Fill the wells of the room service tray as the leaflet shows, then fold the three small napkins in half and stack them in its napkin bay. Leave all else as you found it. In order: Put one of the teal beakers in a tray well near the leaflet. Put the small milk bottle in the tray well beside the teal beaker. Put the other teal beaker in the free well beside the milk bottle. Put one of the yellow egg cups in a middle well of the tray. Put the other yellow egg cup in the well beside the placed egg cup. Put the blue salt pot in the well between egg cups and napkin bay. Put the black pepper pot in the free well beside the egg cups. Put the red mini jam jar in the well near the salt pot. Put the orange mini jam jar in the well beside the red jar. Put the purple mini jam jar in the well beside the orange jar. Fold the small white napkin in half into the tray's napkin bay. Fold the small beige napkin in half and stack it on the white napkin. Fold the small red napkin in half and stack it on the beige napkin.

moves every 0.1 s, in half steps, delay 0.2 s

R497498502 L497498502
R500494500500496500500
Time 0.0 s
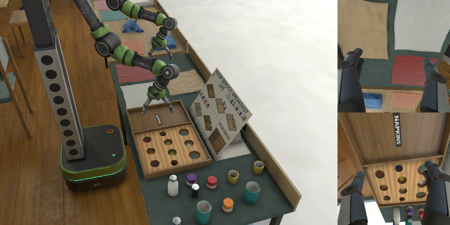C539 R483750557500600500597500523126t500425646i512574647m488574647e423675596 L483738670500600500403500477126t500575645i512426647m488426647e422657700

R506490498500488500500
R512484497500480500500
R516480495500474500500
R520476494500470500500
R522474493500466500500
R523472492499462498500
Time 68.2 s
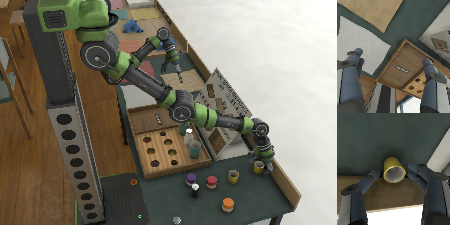C539 R603775487504597523445483582058t500462645i512537646m488537647e510687488 L503737623500600500568500427126t500575645i512426647m488426647e422718598

Rt500505500i500495500m500495500
Rt500505500i500495500m500495500
Rt500505500i500495500m500495500
Rt500505500i500495500m500495500
Rt500505500i500495500m500495500
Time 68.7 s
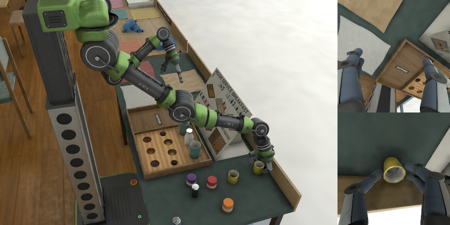C539 R603775487504597523445483582045t500469645i512531646m488531647e510687488 L503737623500600500568500427126t500575645i512426647m488426647e422718598

Rt500501500i500495500m500495500
Ri500499500m500499500
Rt500504499i500497499m500497499
Rt500509498i500496499m500495499
Rt500510497i500494498m500494498
Rt500509498
Ri500493498m500493498
Ri500493499
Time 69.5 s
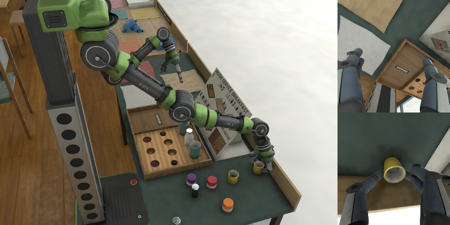C539 R603775487504597523445483582038t500472645i512527646m488527646e510687488 L503737623500600500568500427126t500575645i512426647m488426647e422718598

hold
hold
hold
hold
hold
hold
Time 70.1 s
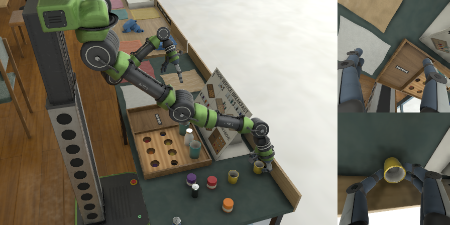C539 R604775487504597523445483582038t500472645i512527646m488527646e510687488 L503737623500600500568500427126t500575645i512426647m488426647e422718598

R496488498
R494476499
R493456497
R493438497
R489418495
R478408493500498500500
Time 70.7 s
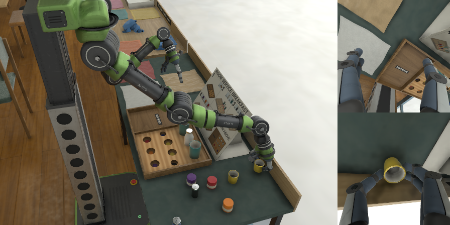C539 R603768487504597523445483582038t500472645i512527646m488527646e507691487 L503737623500600500568500427126t500575645i512426647m488426647e422718598

R455422489
R428444485
R407470482
R397486482
R394494481
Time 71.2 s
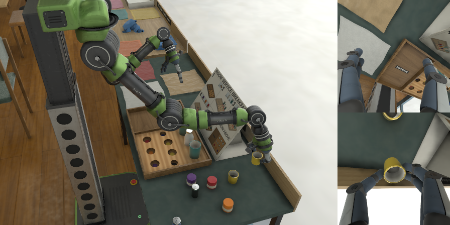C539 R594756485504597523444483581038t500472645i512527646m488527646e495701487 L503737623500600500568500427126t500575645i512426647m488426647e422718598

R394498481
R394498481
R392498482
R392498482
R391498481
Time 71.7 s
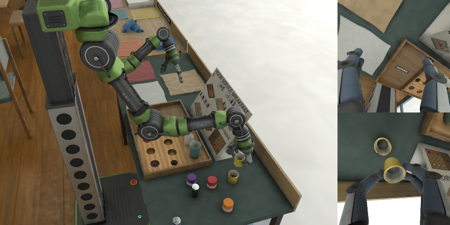C539 R573756481504597523444483581038t500472645i512527646m488527646e475712485 L503737623500600500568500427126t500575645i512426647m488426647e422718598

R393498480
R393498480
R394498481
R392500482
R392500485
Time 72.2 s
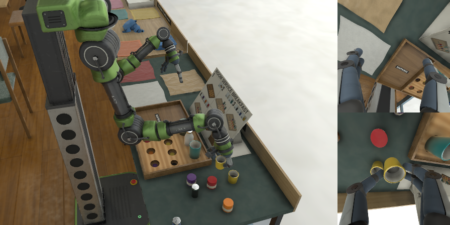C539 R549756477504597523444483581038t500472645i512527646m488527646e455717485 L503737623500600500568500427126t500575645i512426647m488426647e422718598

R392500490
R394500499
R394500510
R397500525
R401502539
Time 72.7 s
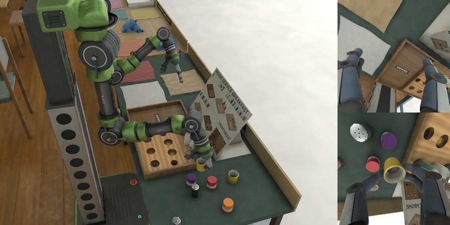C539 R528756476504597523444483581038t500472645i512527646m488527646e435719487 L503737623500600500568500427126t500575645i512426647m488426647e422718598

R412502556
R422504571
R437504582
R445504591
R452504594
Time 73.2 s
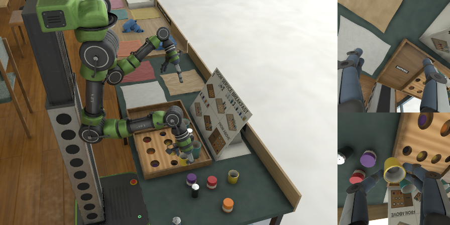C539 R512757489504597523444483581038t500472645i512527646m488527646e416716486 L503737623500600500568500427126t500575645i512426647m488426647e422718598

R456504596
R459508597
R462512595
R469526573
R479536548
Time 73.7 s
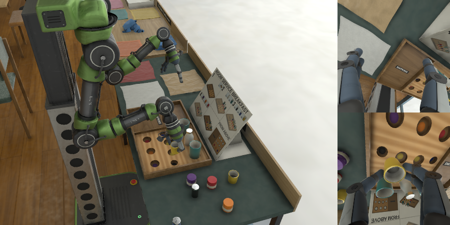C539 R505758506504597523444483581038t500472645i512527647m488527646e414714476 L503737623500600500568500427126t500575645i512426647m488426647e422718598

R488538522
R494530509
R497518502
hold
hold
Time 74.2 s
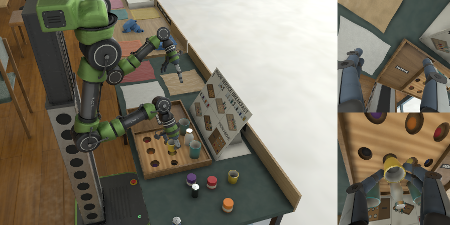C539 R502765513503597523444483581038t500472645i512527647m488527646e415714473 L503737623500600500568500427126t500575645i512426647m488426647e422718598

hold
hold
hold
hold
R499500498
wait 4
R499502498
R498506497
R499510496
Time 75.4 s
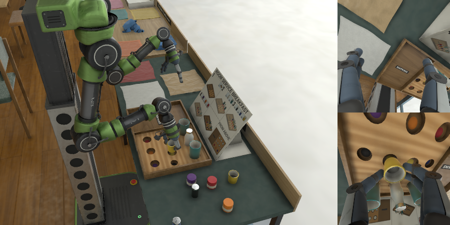C539 R502765512503597523444483581038t500472645i512527647m488527646e415714473 L503737623500600500568500427126t500575645i512426647m488426647e422718598

R499510496
R498512497
R499512498
R497512499
R497510499
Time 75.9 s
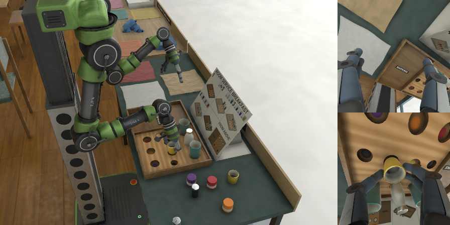C539 R502768512503597523444483581038t500472645i512527647m488527646e414714473 L503737623500600500568500427126t500575645i512426647m488426647e422718598

R497510499
R497512499
R497512499
R497512499
R499512498
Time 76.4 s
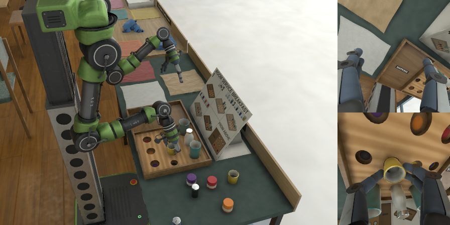C539 R502771512503597523444483581038t500472645i512527647m488527646e414714473 L503737623500600500568500427126t500575645i512426647m488426647e422718598

R499512498
R499512498
R497510499
R497510499
R497510499
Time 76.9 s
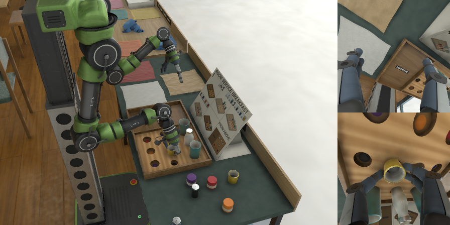C539 R502773512503597523444483581038t500472645i512527647m488527646e414714473 L503737623500600500568500427126t500575645i512426647m488426647e422718598

hold
R497498499i500492498m500494499
hold
hold
hold
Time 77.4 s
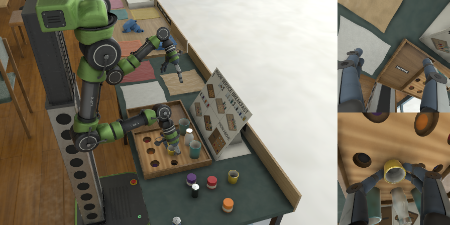C539 R502773512504597523444483581038t500472645i512527646m488527646e414714473 L503737623500600500568500427126t500575645i512426647m488426647e422718598

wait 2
Rt500504499i500496499m500497499
Rt500501500i500500501m500500501
Rt500499500i500502500m500502500
Rt500497500i500503500m500503500
Rt500496500i500504499m500504499
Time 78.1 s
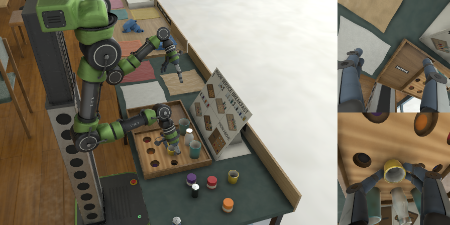C539 R502773512503597523444483581040t500472645i512528647m488528647e414714473 L503737623500600500568500427126t500575645i512426647m488426647e422718598

Rt500491500i500508500m500508500
Ri500508500m500508500
hold
Rt500497500
hold
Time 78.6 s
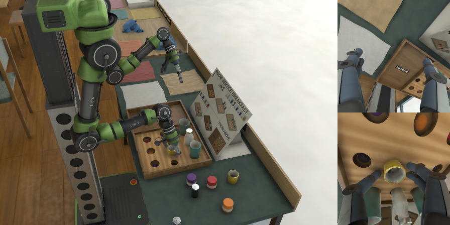C539 R502773512503597523444483581059t500462645i512538647m488538646e414714473 L503737623500600500568500427126t500575645i512426647m488426647e422718598

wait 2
R499494498
R499486498
R497470499
R499454498
R503432493
R508420480498500501500t500499500i500501500m500501500
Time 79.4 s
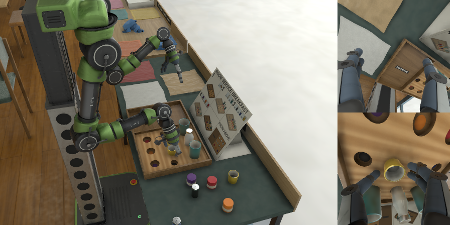C539 R502771512503597523444483581060t500461645i512538647m488538646e414714473 L503737623500600500568500427126t500575645i512426647m488426647e422718598

R523432456496502501500
R537454430494502502500t500498500i500502500m500502500
R549476410491502501500m500501500
R553486403489502502500m500502500
R555492399489504502500i500501500m500501500
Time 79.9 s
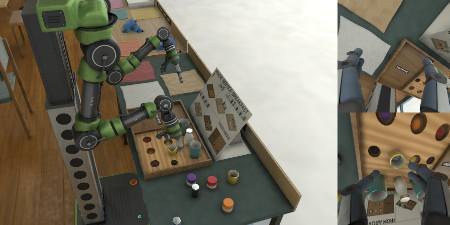C539 R506758504503598521445484582062t500460645i512539647m488539646e415715479 L503737623500600500568500427126t500575645i512426647m488426647e422718598

R559494401489504502500t500499500i500502500m500502500
R568496407488504501500m500501500
R576498416488504501500t500498500m500501500
R587500428488504501500m500501500
R596502442489504502500i500501500
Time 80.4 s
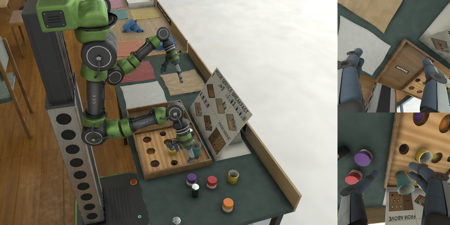C539 R520757483502599514447489584065t500459645i512541647m488540646e426718486 L503737623500600500568500427126t500575645i512426647m488426647e422718598

R604506458489504502500m500501500
R608508472488504501500i500501500m500501500
R612510484
R613512493492502498500t500499500i500501500m500501500
R613512497493502500500m500501500
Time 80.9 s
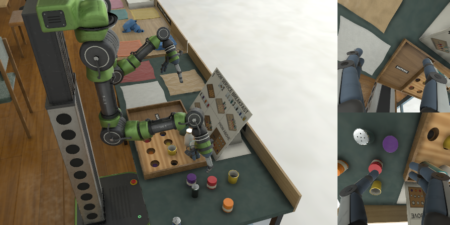C539 R539758475500600508450494586067t500458645i512541647m488541646e447718487 L503737623500600500568500427126t500575645i512426647m488426647e422718598

R613514500491504501500i500501500
R611516501491504501500i500501500m500501500
R604524501493504500500
R579542500494502499500
R549560499
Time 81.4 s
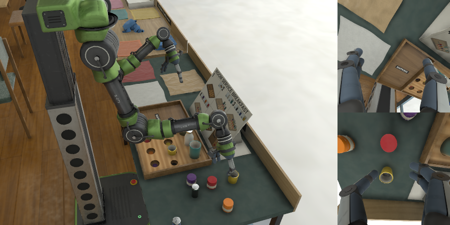C539 R564762474499600502452498587068t500457645i512542647m488542646e470714487 L503737623500600500568500427126t500575645i512426647m488426647e422718598

R521562498
R506552498
R500536500
R498522501
hold
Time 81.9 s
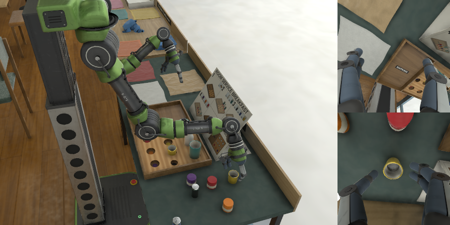C539 R571772474499600500452500588068t500457645i512542647m488542646e476712487 L503737623500600500568500427126t500575645i512426647m488426647e422718598

hold
hold
Rt500505500i500496500m500496500
Ri500495500m500495500
Rt500505500i500495500m500495500
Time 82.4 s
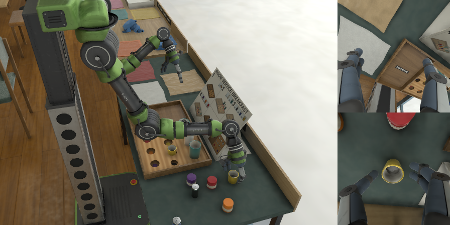C539 R571775474500600500452500588068t500457645i512542647m488542646e476712488 L503737623500600500568500427126t500575645i512426647m488426647e422718598

Rt500505500i500495500m500495500
Rt500505500i500495500m500495500
Rt500505500i500495500m500495500
Rt500505500i500495500m500495500
Rt500504500i500495500m500495500
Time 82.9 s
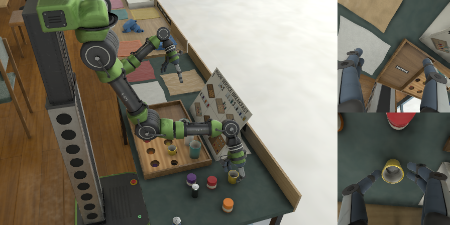C539 R571774474500600500452500588053t500465645i512535647m488535646e476712488 L503737623500600500568500427126t500575645i512426647m488426647e422718598

Rt500504500i500495500m500495500
Rt500499500i500495500m500495500
Ri500495500m500495500
Ri500495500m500495500
Ri500495500m500495500
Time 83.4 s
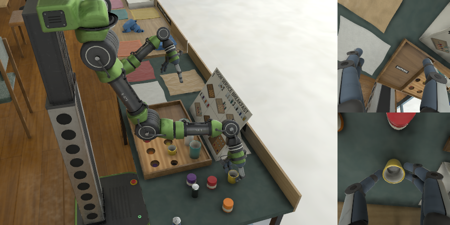C539 R571774474500600500452500588043t500469645i512528647m488528646e476712487 L503737623500600500568500427126t500575645i512426647m488426647e422718598

Ri500495500m500501500
Ri500495500
Rt500501500i500499500m500499500
Rt500505499i500498499m500495499
Rt500508499i500496499m500493499
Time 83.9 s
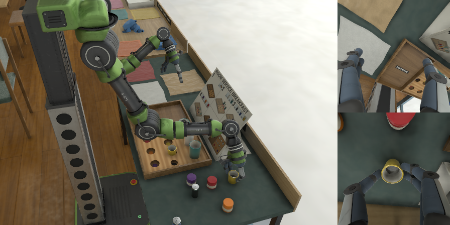C539 R571774474500600500452500588041t500466645i512523647m488527647e476712488 L503737623500600500568500427126t500575645i512426647m488426647e422718598

Rt500509498i500494498m500493498
Ri500493498
Rt500508499i500492498m500493499
hold
hold
R497490499
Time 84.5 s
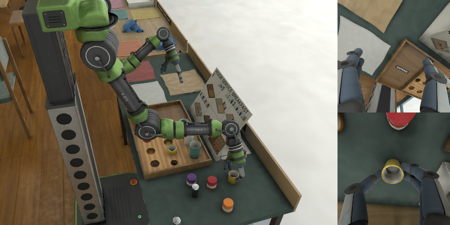C539 R571775474500600500452500588038t500468645i512523647m488524647e476712487 L503737623500600500568500427126t500575645i512426647m488426647e422718598

R497480499
R499458498
R499438498
R497418499
R490408499
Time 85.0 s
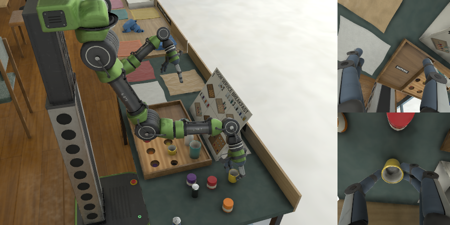C539 R571769474500600500452500588038t500468645i512522647m488523647e476712487 L503737623500600500568500427126t500575645i512426647m488426647e422718598

R467416500500496500500
R439436502500494500500
R413462502500490500500
R401480503500488500500
R394492503500488500500
